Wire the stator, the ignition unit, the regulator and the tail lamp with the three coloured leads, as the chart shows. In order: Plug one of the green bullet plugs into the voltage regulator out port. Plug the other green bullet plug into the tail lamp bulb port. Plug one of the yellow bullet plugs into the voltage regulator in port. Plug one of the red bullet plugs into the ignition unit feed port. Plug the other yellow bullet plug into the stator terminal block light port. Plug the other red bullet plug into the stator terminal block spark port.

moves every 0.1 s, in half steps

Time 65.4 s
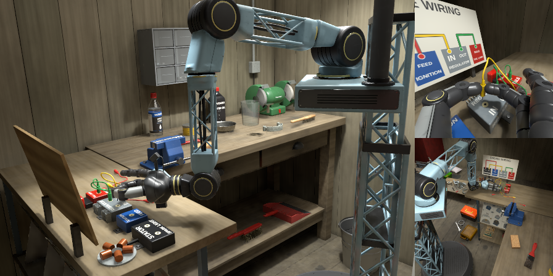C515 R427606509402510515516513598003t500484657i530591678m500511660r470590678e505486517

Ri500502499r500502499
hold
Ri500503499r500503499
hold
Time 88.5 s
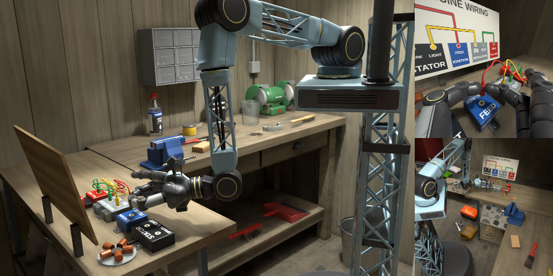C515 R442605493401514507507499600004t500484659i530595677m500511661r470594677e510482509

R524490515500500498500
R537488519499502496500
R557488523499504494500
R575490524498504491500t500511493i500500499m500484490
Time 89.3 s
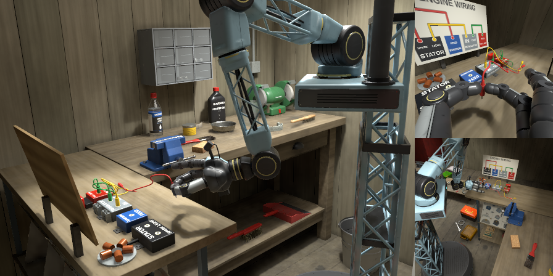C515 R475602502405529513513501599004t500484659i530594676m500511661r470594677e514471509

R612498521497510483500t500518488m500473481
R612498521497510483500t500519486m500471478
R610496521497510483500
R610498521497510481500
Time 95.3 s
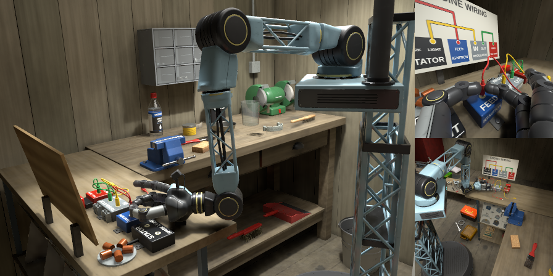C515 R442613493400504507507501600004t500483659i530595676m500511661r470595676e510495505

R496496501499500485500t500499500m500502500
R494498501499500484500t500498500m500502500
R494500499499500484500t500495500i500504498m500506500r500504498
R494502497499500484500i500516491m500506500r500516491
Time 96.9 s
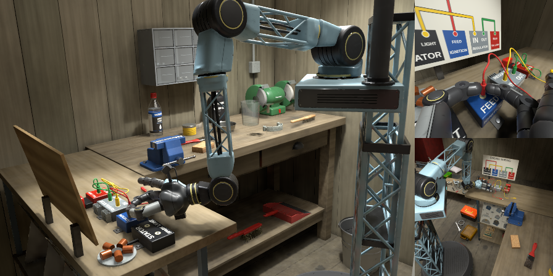C515 R440613493402520507507501600005t500484657i530623658m500512659r470624658e508485511

R500504500t500516489i500492506m500474481r500491508
R502506500t500518489i500492506m500472481r500492506
R502510500i500492506r500492506
R502512500i500492505r500494504
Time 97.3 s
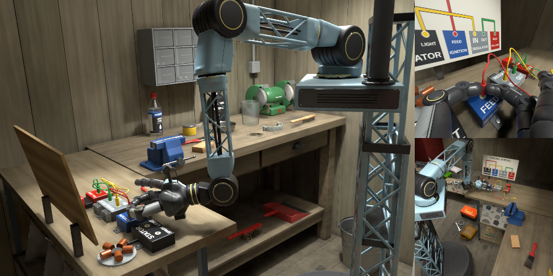C515 R440613493402520507507502600004t500485657i530613666m500512660r470611668e508486510

R502514500i500492505m500472480r500498501
R502516500i500492505
R502518500i500492505r500503498
R502518500i500492504
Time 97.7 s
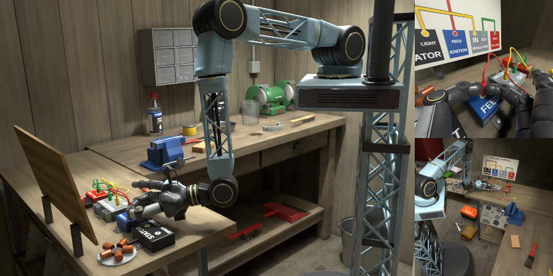C515 R440614493402519507507502600003t500485657i530603672m500512660r470604673e508487510

Ri500492504r500504497
hold
hold
hold
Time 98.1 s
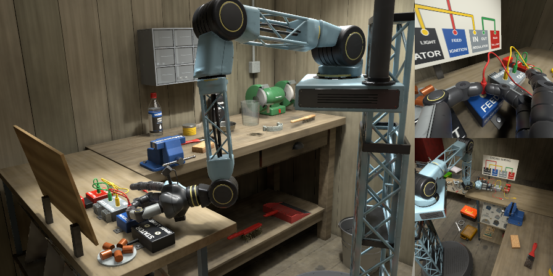C515 R440615493402519507507502600003t500485657i530596676m500512660r470602674e508487510

R502504500t500509495m500484491r500503498
R502498500t500499500i500501500m500499500r500501499
R500498502500500498500m500501500
R498498502t500499500
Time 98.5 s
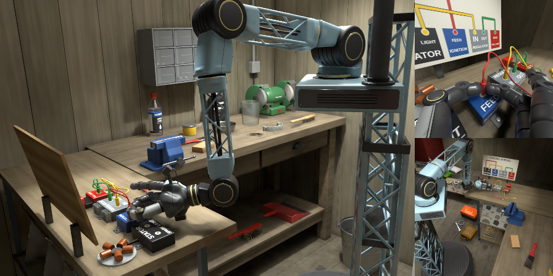C515 R440614493402520507507501600005t500484658i530597676m500513660r470598676e508486511

R496498501500500498500t500499500m500501500r500505497
R494496501t500499500i500502499m500501500r500507496
R494494501t500495500i500506496m500506500r500510494
R494494501t500494500i500515491m500506500r500511493
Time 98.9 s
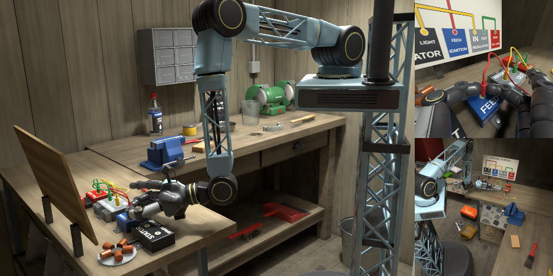C515 R439614493403521507507501600010t500482657i530599675m500515660r470600675e508485511

Ri500516490r500515490
R500498500t500499501i500518488m500501500r500520485
Ri500513491m500499500
Ri500509493r500510492
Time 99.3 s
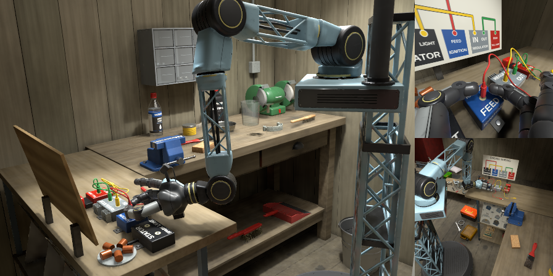C515 R439613493403521507507501600017t500478658i530620661m500519660r470616664e508485511

Rt500503500i500505496m500498500r500508493
Rt500505500m500495500
R500502500t500505500m500495500
Rt500504500m500495500
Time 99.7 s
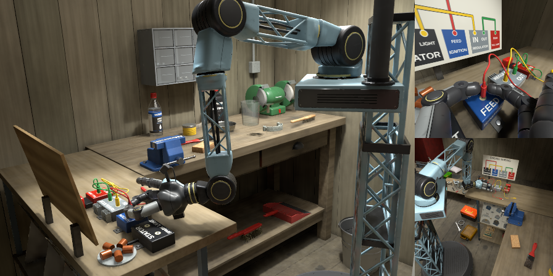C515 R439613493403521507507501600010t500482658i530625657m500515660r470621660e508485511

Rt500502498m500495497
Rt500508494i500497503m500484490r500500499
Rt500515490i500493506m500475483r500496503
R500502502t500517489i500492507m500473481r500493505
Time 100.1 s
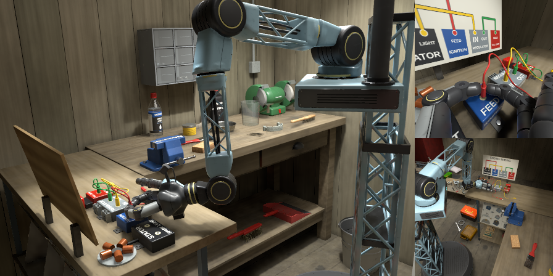C515 R439614493403521507507501600006t500484657i530622660m500513659r470617664e508485511

R500506500t500517490i500492506m500473482r500494504
R502508500t500517490i500492506m500473482r500497502
R502510500i500492506r500499500
R500512500i500492505
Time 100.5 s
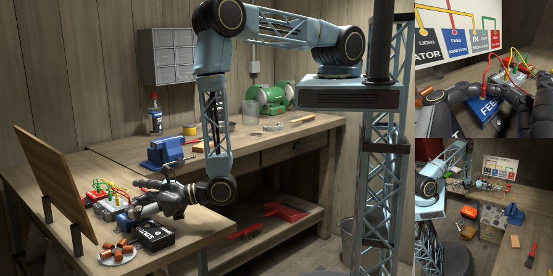C515 R439614493402521507507501600005t500484657i530612667m500513659r470606672e508486511

R500512500500500498500
R502514502e503506493
R502516502i500495503r500505497e504510491
Ri500494503e498510500
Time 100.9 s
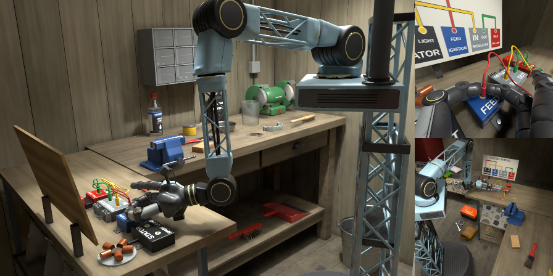C515 R439615493403522507507501600005t500484657i530605672m500513659r470603673e508486510

hold
Ri500496502
Ri500496502
hold
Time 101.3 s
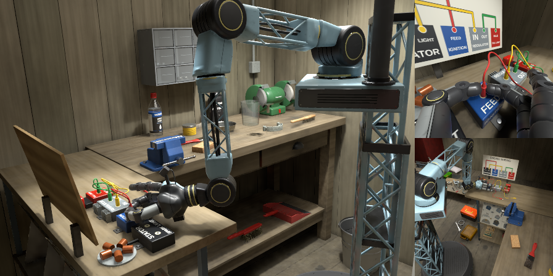C515 R439615493403522507507501600005t500484657i530598675m500513659r470607671e508487511

R502502500
R502496500
hold
hold
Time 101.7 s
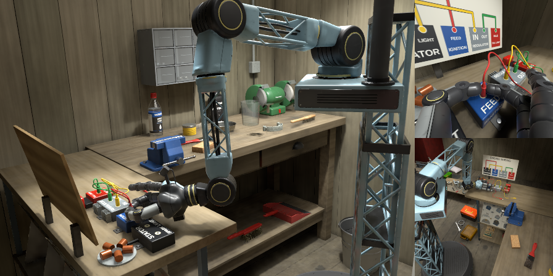C515 R439615493403522507507501600005t500484657i530597676m500513659r470608671e508486511

R500500502
R500504502
hold
hold
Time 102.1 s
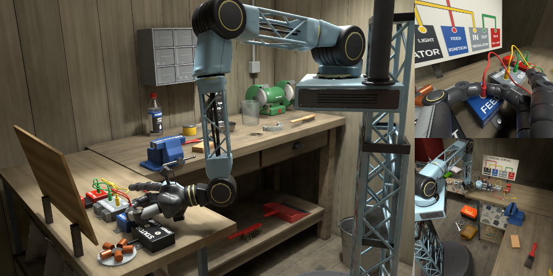C515 R439615493403522507507501600005t500484657i530596676m500513659r470608671e508487511

R502502500t500509495i500499500m500485492
Rt500500501i500501500m500499500
R504500501t500499500i500501500m500499500
R504500501m500500499
R506498499t500500499i500499500m500500499
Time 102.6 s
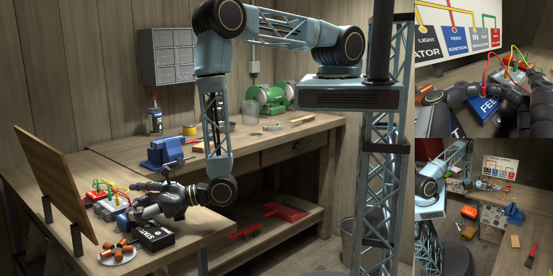C515 R439615493403522507507501600009t500482658i530597676m500515660r470608671e508486511

R512494500t500499499m500500499
R518488503499498496500t500495499i500502499m500504499r500501499
R521482508498496491500t500492500i500515492m500508500r500508494
R515472519499494482500t500494501i500517490r500511492
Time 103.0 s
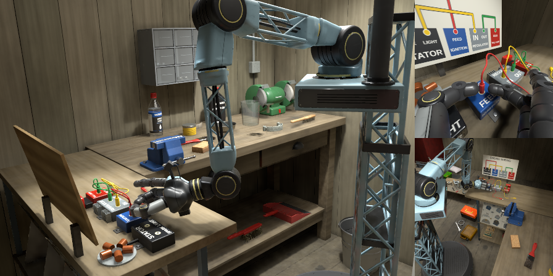C515 R443613494404527505505501600019t500477657i530605672m500520659r470609670e508482512

R507466530500492469500i500515490r500511492
R494460540501488462500i500512491r500506495e502382576
R485462546502484458500i500511491r500505495e507376591
R478464549502482456500i500509493r500507494e509384602
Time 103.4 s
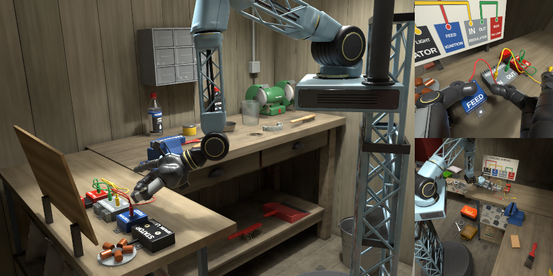C515 R442605502415552496496500600024t500475658i530621660m500522660r470618663e509459527

R474466550504480456500r500508493e514398598
R472468552506478456500e517412595
R472470552508476457500e517426593
R472472552510474459500
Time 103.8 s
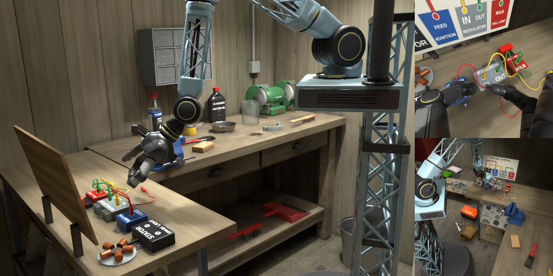C515 R437599512435575488480498598024t500475658i530625657m500522660r470624657e512440546

R471476554509472461500
R469478553511470463500
R465482556515466464500
R462484560517462465500
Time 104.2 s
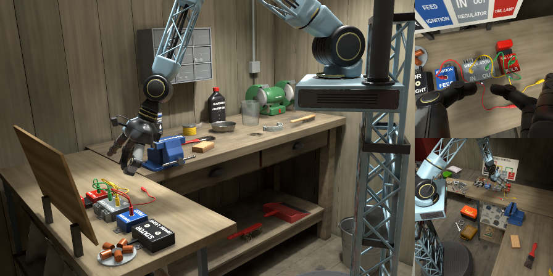C515 R430596523461590484456497590024t500475658i530625657m500523660r470625657e514434555

R461490564521456465500
R458498571527450466500
R457506575530444469500
R458514571532440473500
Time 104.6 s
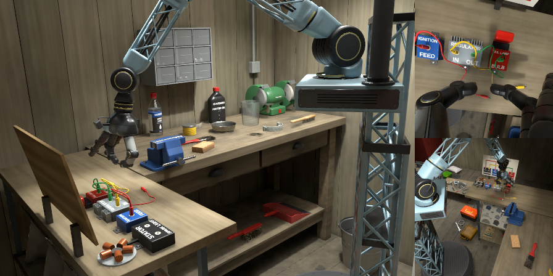C515 R422596539488599493424495565024t500475658i530625657m500523660r470625657e509440557

R460524570530440479500
R463530566529438485500
R465536565529436489500
R466540563527434495500
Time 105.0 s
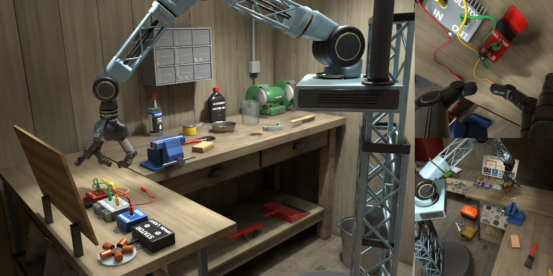C515 R415603553498599511402495522024t500475658i530625657m500523660r470625657e501454557

R468546561525434499500
R468548559520434502500
R473548554518438503500
R477548548513444505500
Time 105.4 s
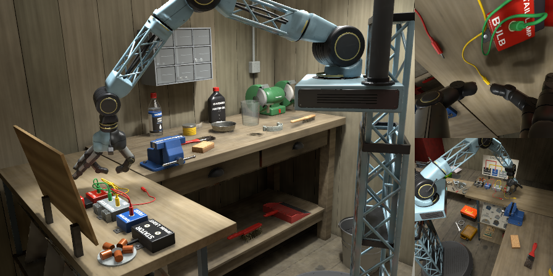C515 R408613566489597522404495473024t500475658i530625657m500523660r470625657e497463559

R481544537509454504500
R487538528506466503500
R493526517503480505500
R499516508501490504500
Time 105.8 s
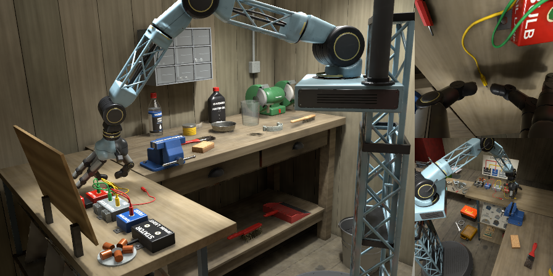C515 R405621572482596522412495452024t500475658i530625657m500523660r470625657e495468562

R500508502500496502500
R500504502
hold
hold
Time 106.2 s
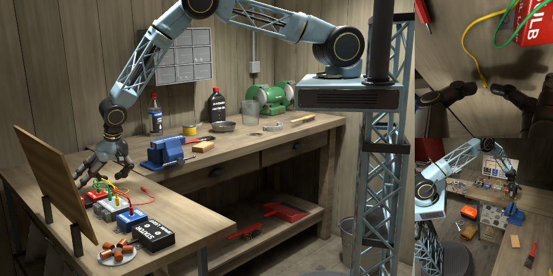C515 R405621572482596522413495451024t500475658i530625657m500523660r470625657e494468563

hold
hold
R500500500
R500504498
R500510498500498500500
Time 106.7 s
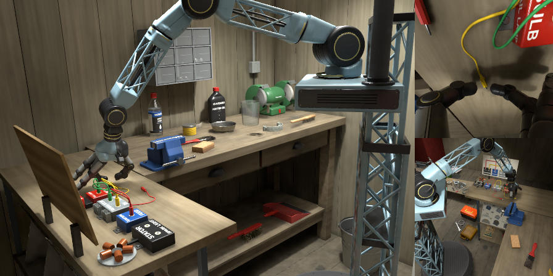C515 R405622571482596522413494451024t500475658i530625657m500523660r470625657e494469563

R500512498500496500500
R500510500
R500508500
R502510500
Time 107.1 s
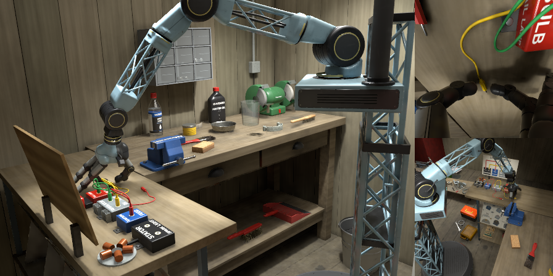C515 R405624571481596521414494450024t500475658i530625657m500523660r470625657e494470563

R502510500
R500510500
R500510500
R500512500
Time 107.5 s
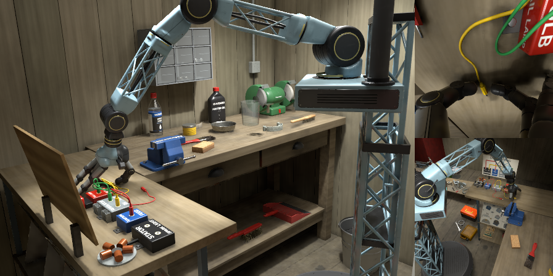C515 R405627571482596521414495450024t500475658i530625657m500523660r470625657e493472562

R500510500
R500498500
R500498500
hold
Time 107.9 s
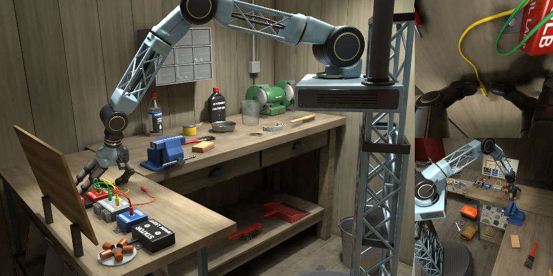C515 R405627571482596521414495450024t500475658i530625657m500523660r470625657e493472562

hold
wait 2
R497502504t500502500m500499500
R497502506t500505500m500496500
hold
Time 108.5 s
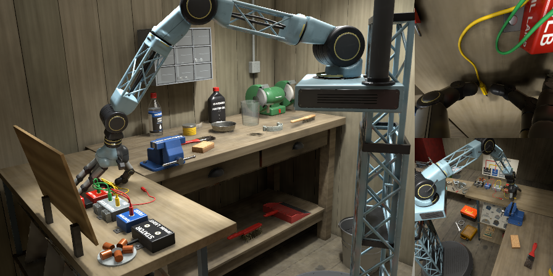C515 R405627572481596521414495450021t500477657i530625657m500521660r470625657e493473563

Rm500496500
Rt500503501m500496501
Rm500496500
Rt500503500m500495500
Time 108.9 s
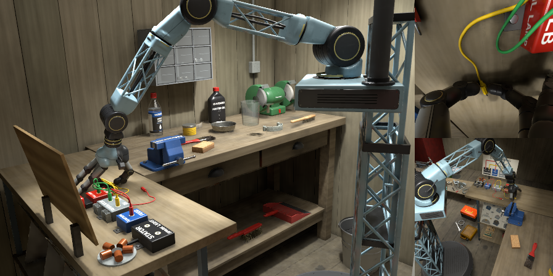C515 R405627572482596521414495450012t500481658i530625657m500516660r470625657e493473563

Rt500504500m500495500
Rt500504500m500495500
Rt500502499m500495498r500499501
Rt500508495i500497503m500485490r500495504
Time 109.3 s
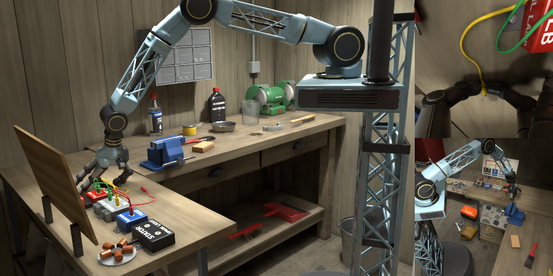C515 R405627572481596521414495450007t500483658i530625657m500513661r470624657e493473563

Rt500514490i500493506m500475481r500493506
Rt500512492i500492507m500479485r500492506
Rt500510494i500492506m500482489r500492506
Rt500509495i500492506m500483490r500492506
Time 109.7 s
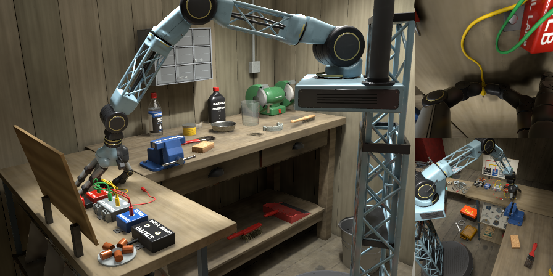C515 R405627572481596521414494450005t500484657i530620662m500512660r470616664e493473563

R500502502t500511494i500492506m500480488r500492505
Rt500513493i500492506m500478486r500492505
Rt500515491m500475483r500492505
Rt500517489m500472479r500492505
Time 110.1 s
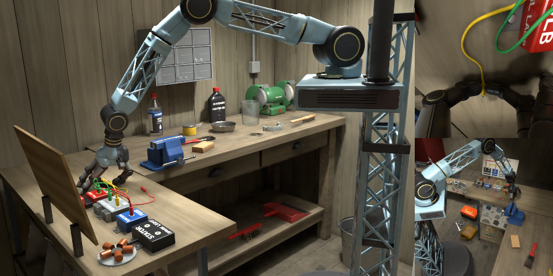C515 R404627572480596520414493450004t500484657i530617663m500512660r470606670e493472563

R502496502i500492506r500492504
R502488500t500518489m500470478r500491504
R507480497501506496500i500492506
R514472490501514496500t500517490i500493505m500472480r500496502
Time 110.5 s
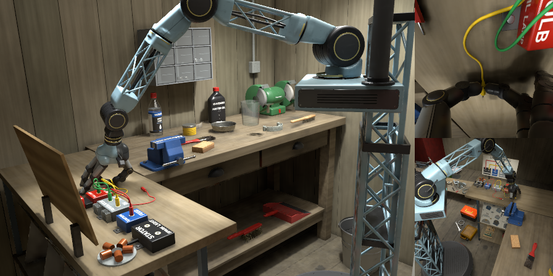C515 R405625572482596521413494451004t500484658i530610669m500512661r470596675e494470563

R526464483498526498500t500514492i500495503m500476484r500495503
R539460475496538497500t500511494i500496502m500481488r500494503
R553462465493550497500t500509495i500499500m500483489r500497502
R563466459489562496500t500511494i500497501m500480487r500501500
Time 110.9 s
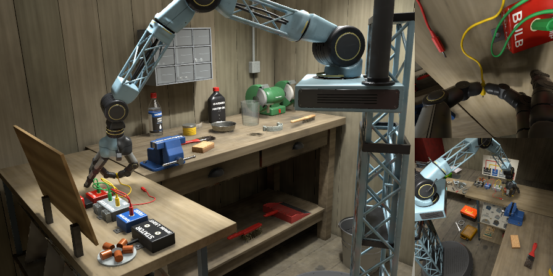C515 R414617566489597522403494477004t500484658i530604672m500511661r470591678e497462557

R572468455485568495500t500513492i500496502m500478485r500503499
R574470451483568495500t500515490i500495503m500475482
R575470449480568498500t500517489i500495502m500473480r500502499
R575472447475570501500t500519487i500497501m500471477
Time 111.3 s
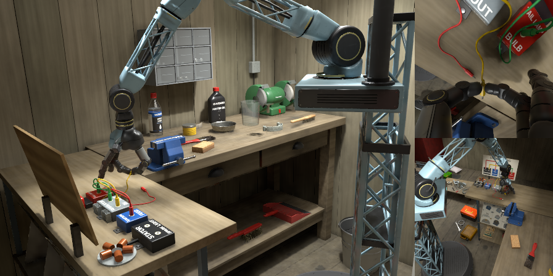C515 R430610556500599512404496529004t500484658i530599675m500511661r470593677e503451554

R576472443473568505500t500519488i500498501
R576474441472566509500i500497501
R573476437471564513500
R572478432470562517500
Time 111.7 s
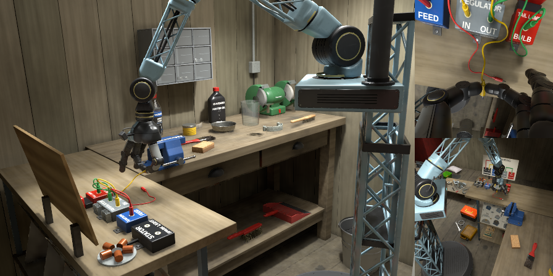C515 R446604542493600493430500572003t500485658i530595676m500511661r470594677e511437557

R568482433474558521500
R566484433475556526500
R560488432478550528500
R553490435484544530500e507490507
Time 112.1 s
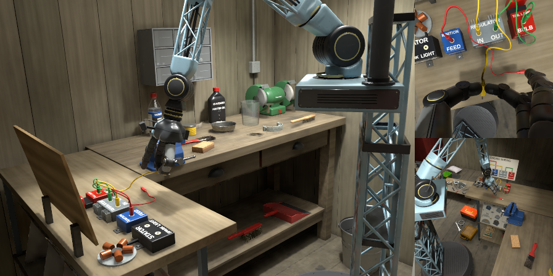C515 R459601527470594483466506594003t500485658i530595676m500511661r470594677e517428563

R548490432486540530500e506500469
R544492427488538532500e503512442
R542496429491536535500e497524420
R538498430493532535500e496538404
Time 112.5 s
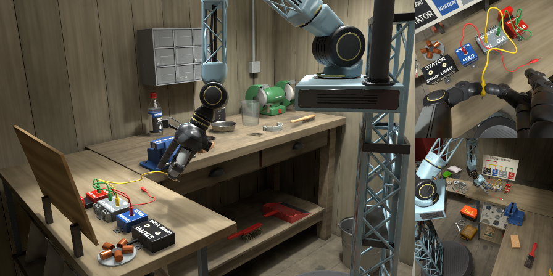C515 R469598513444582488493509599003t500485658i530595676m500511661r470594677e518430552

R528502428499530538500e495554387
R518504426502528541500e500568372
R510506427504528544500e506580363
R492508425507526548500e513596358
